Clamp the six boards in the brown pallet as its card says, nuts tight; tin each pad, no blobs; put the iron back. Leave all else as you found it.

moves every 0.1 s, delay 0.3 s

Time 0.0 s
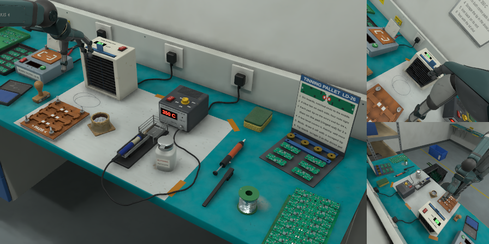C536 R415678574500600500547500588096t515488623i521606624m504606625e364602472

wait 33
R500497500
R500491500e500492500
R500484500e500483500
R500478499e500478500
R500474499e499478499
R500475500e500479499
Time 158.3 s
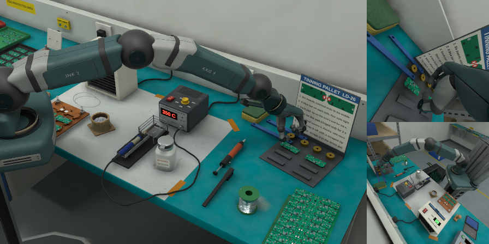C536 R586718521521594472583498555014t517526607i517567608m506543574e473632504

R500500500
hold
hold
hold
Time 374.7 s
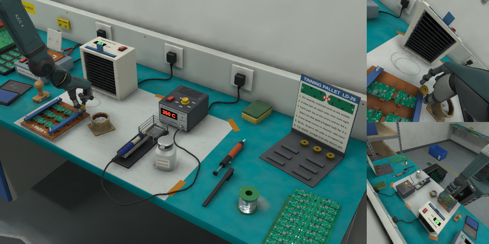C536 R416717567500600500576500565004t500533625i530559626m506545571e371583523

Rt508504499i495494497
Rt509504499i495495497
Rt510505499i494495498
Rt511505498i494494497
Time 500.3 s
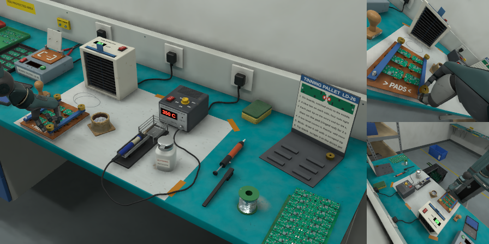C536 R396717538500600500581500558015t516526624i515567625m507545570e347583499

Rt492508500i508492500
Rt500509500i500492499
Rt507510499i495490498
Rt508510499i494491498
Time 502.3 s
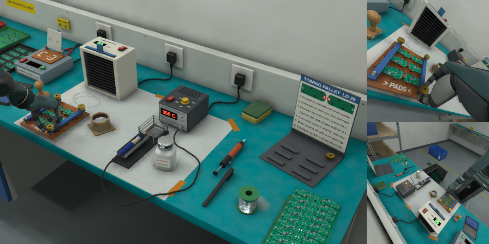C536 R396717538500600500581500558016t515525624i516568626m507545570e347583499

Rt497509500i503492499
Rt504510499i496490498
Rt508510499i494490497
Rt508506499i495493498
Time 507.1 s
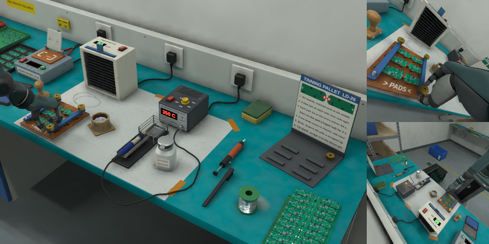C536 R396717538500600500581500558013t515528624i515568625m507544574e347583499

Rt500501500i500499500
Rt500505499i500496499m500500499
Rt500508498i501494498m500500497
hold
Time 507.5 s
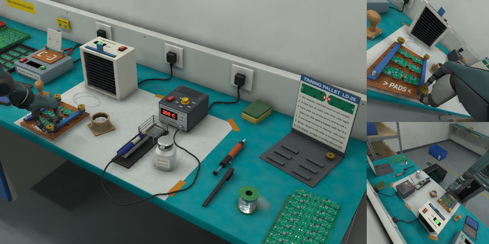C536 R396717538500600500581500558012t515527624i515564626m507544574e347583499

Ri501493498m500500497
Rt500507499m500500497
Rm500500497
Rm500500497
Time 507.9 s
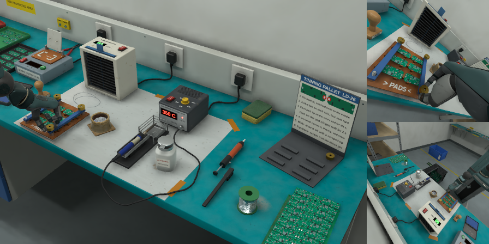C536 R396717538500600500581500558010t515529624i515564625m507544571e347583499

Rm500500497
Ri501493498m500500497
Rm500500497
hold
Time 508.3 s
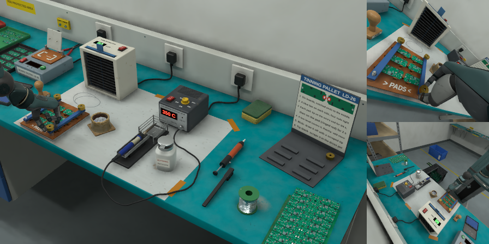C536 R396717538500600500581500558010t515529624i515564625m507544567e347583499

Rt500508498m500501498
hold
hold
hold
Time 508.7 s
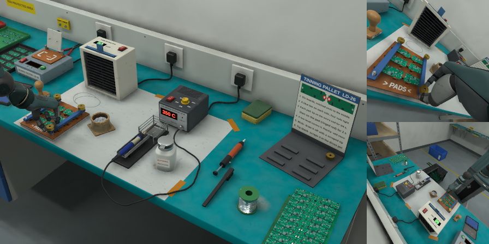C536 R396717538500600500581500558010t515529624i515563625m507544564e347583499

hold
hold
Rt501505499i501495499m500500501
Rt500497500i500503500m500500502
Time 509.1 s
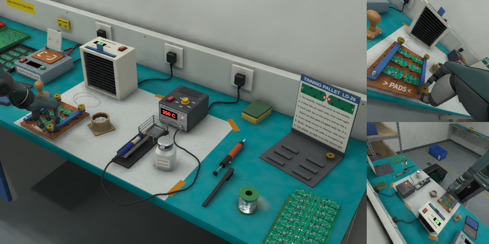C536 R396717538500600500581500558010t515529624i515564625m507545564e347583499

Rt499495500i501505500m500500503
Rt494497500i505503500m500500503
Rt489501500i511499500
Rt486505500i514495500m500500502
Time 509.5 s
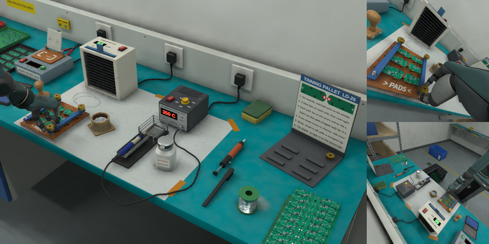C536 R396717538500600500581500558013t515527624i515566625m507545565e347583499

Rt489508500i511493500
Rt495508500i504493500m500500502
Rt503510499i497491498
Rt507510499i494490497
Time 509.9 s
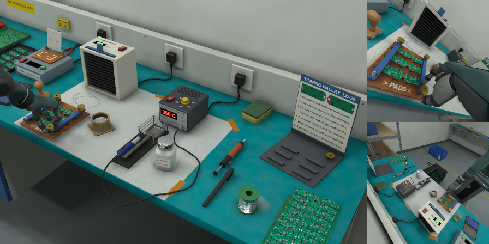C536 R396717538500600500581500558010t501529625i530563625m507545568e347583499

Rt508506500i495493498m500500501
Rt508505500
Rt508504499i495494498
Rt509504499
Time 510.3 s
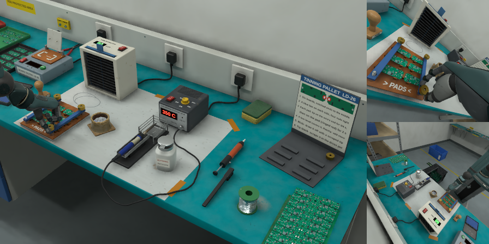C536 R396717538500600500581500558001t502535624i528559625m507545569e347583499

Rt510504498i494494497
Rt511506498i494494497
Rt511507498i494494497
Rt510508498i495493498
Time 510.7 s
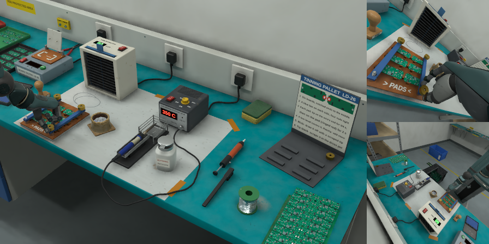C536 R396717538500600500581500558005t505532625i525561626m507545570e347583499

Rt509509498i496492498m500500501
Rt504499500i496501500
Rt502496499i498503499
Rt501495499i500505499
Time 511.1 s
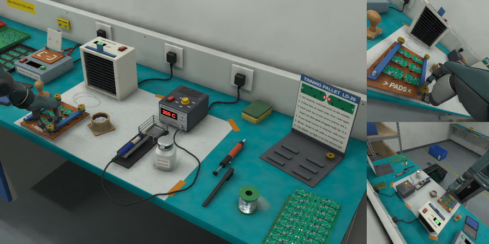C536 R396717538500600500581500558010t513530625i517564626m507545570e347583499

Rt497497500i503503500
Rt491500500i509501500
Rt486504500i513496500
Rt486507500i513493500
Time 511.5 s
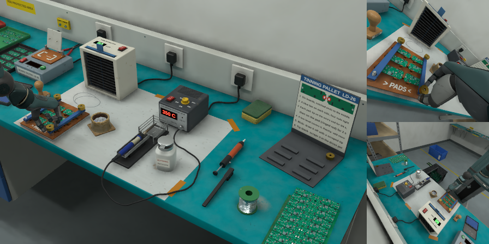C536 R396717538500600500581500558016t515525624i516568625m507545571e347583499

Rt493508500i507492500
Rt501509500i500491499
Rt507511499i495490498
Rt508510499i494491498
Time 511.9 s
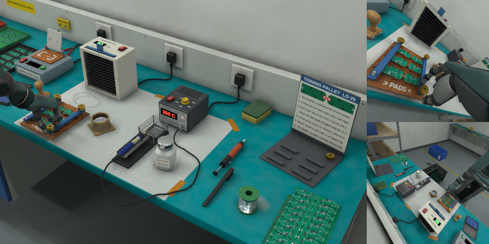C536 R396717538500600500581500558008t499530625i531562625m507545571e347583499

Rt507505499i495494498
Rt507504500i495494498
Rt508504499i495494497
Rt510504499i495495498
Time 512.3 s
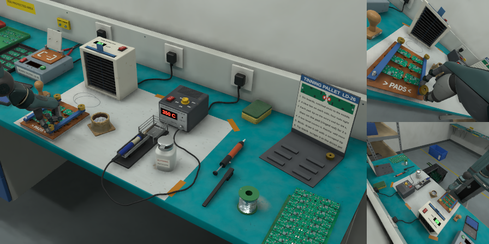C536 R396717538500600500581500558001t503536625i528558625m507545571e347583499

Rt511505498i494495497
Rt511506498i494494497
Rt510507498i494493497
Rt509508498i495492498
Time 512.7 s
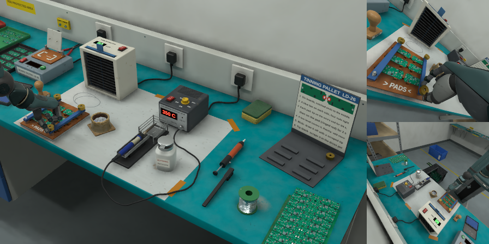C536 R396717538500600500581500558006t506532625i523561626m507545571e347583499

hold
Rt503498500i498502500
Rt502495499i500505499
Rt500496499i502504499
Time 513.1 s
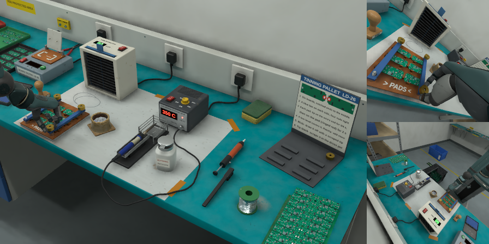C536 R396717538500600500581500558010t513529625i515564626m507545571e347583499

Rt494498500i506502500
Rt488503500i512498500
Rt485507500i513494500
Rt490508500i510493500
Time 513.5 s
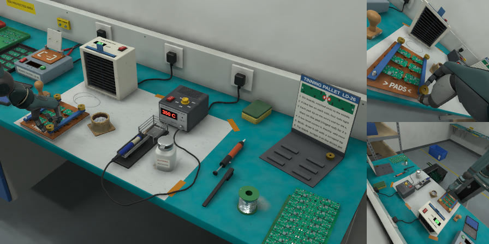C536 R396717538500600500581500558016t513525624i517568625m507545571e347583499

Rt498508500i503492500
Rt505510500i497491499
Rt508510499i494490498
Rt508506500i495493498
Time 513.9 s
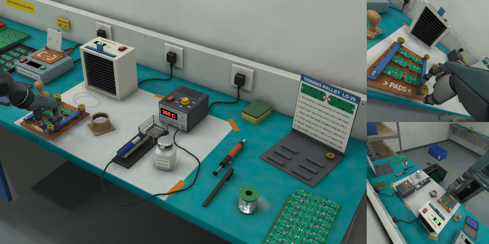C536 R396717538500600500581500558006t500532625i531561625m507545571e347583499

Rt508505499
Rt508505499i495494497
Rt509505498i494494497
Rt510505498i493494497
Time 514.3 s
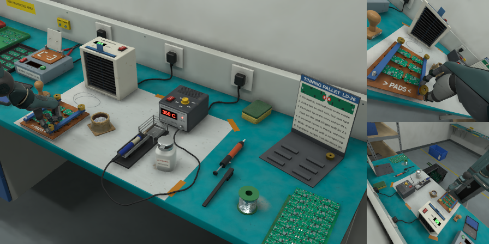C536 R396717538500600500581500558002t503535625i528559626m507545571e347583499

Rt511506498i494494497
Rt511507498i494493497
Rt510508498i495492497
Rt509509498
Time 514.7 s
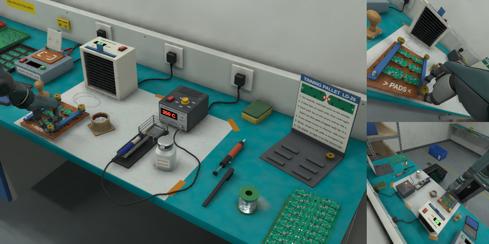C536 R396717538500600500581500558008t507531624i522562625m507545571e347583499

Rt504499500i498501500
Rt502496500i499504500
Rt500495500i500504500
Rt496497500i504502500
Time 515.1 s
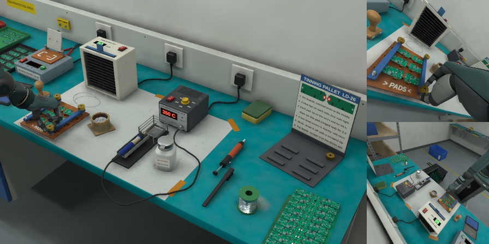C536 R396717538500600500581500558010t514529625i515564625m507545571e347583499

Rt490501500i510499500
Rt486505500i514495500
Rt487507500i512493500
Rt494508499i505493499
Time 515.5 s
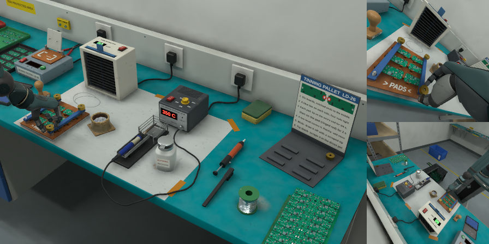C536 R396717538500600500581500558016t511525625i519567625m507545571e347583499

Rt502510499i498491499
Rt508511499i495490498
Rt509506500i495492499
Ri496494498
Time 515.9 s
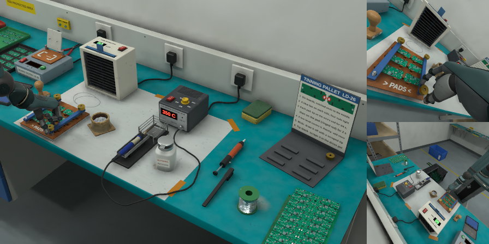C536 R396717538500600500581500558003t500534624i530559625m507545571e347583499

Rt508504499i495494497
Rt509504499i495495497
Rt510504498i494495497
Rt510505498i494494497
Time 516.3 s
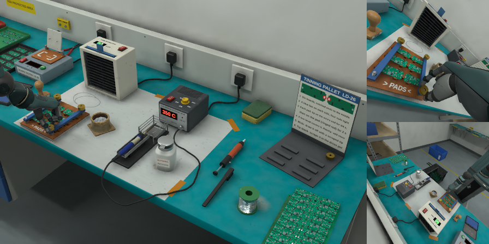C536 R396717538500600500581500558002t503535625i527559626m507545571e347583499

Rt510506498i494494498
Rt510507498i495493498
Rt509508498i496492498
Rt505499500i497501500
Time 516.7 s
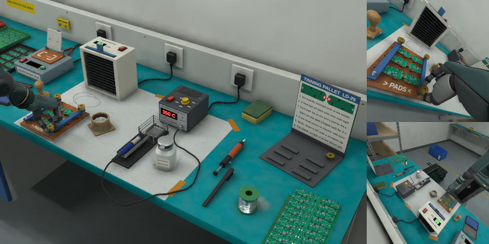C536 R396717538500600500581500558008t509531624i521562625m507545571e347583499

Rt503496500i498503500
Rt501495500i499505500
Rt498496500i502504500
Rt492499500i507501500
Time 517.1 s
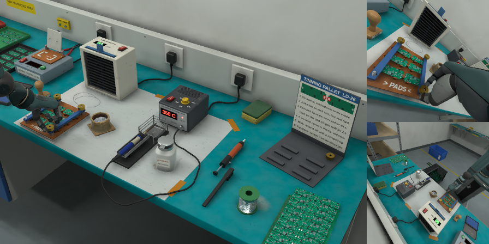C536 R396717538500600500581500558012t515528625i516565626m507545571e347583499

Rt487503500i513497500
Rt486507500i513493500
Rt491508499i508492499
Rt499509499i501492498
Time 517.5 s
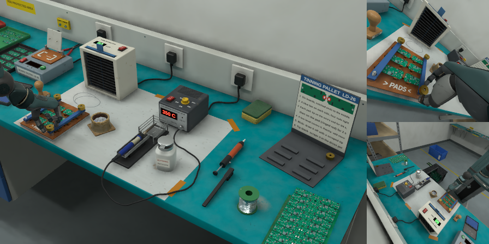C536 R396717538500600500581500558015t508526625i522567626m507545571e347583499

Rt506510499i496490498
Rt508510499i495491498
Rt508505500i496494499
Ri496495498
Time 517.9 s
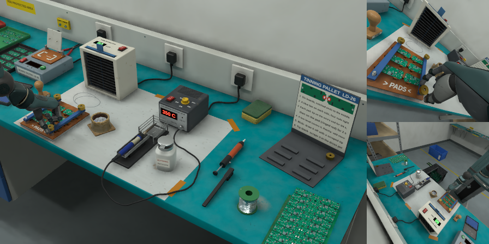C536 R396717538500600500581500558001t502535624i529558624m507545571e347583499

Rt508504500i495495498
Rt509504499i494495498
Rt510504498i494495497
Rt511505498i494494497
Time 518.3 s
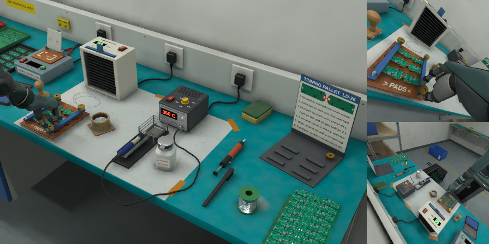C536 R396717538500600500581500558002t504535625i526559625m507545571e347583499

Rt511506498i495493497
Ri495492498
Rt508509498i497492498
Rt503498500i497502500
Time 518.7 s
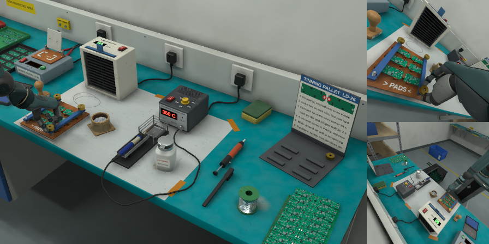C536 R396717538500600500581500558008t510530625i519562625m507545571e347583499

Rt502495500i499505500
Rt500495500i501505500
Rt495498500i505503500
Rt489502500i511498500
